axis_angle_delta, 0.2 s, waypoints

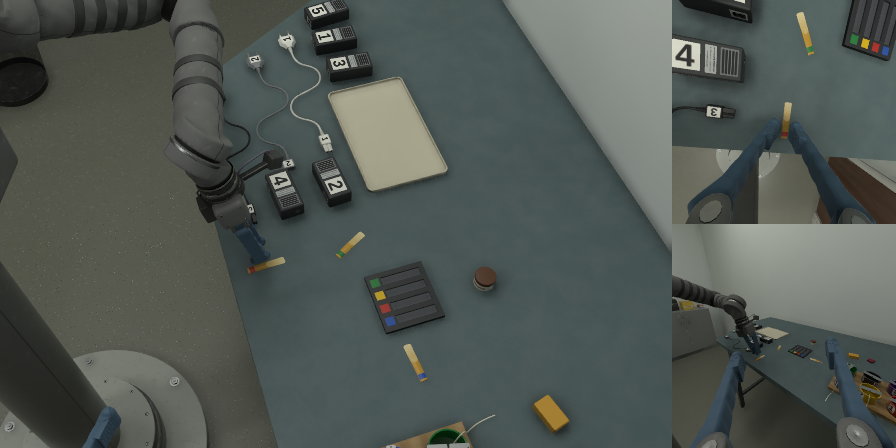R 414 -258 267, 43 90 -7, 89 -42 17, 124. L 446 151 43, 27 -6 -96, 42 -89 18, 16. Camera 646 -488 1113, -6 55 -83, 99 11 0

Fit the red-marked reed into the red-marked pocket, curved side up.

left position: 0.8 -0.3 -1.1; rotation: 0.39 0.91 0.16 6.4
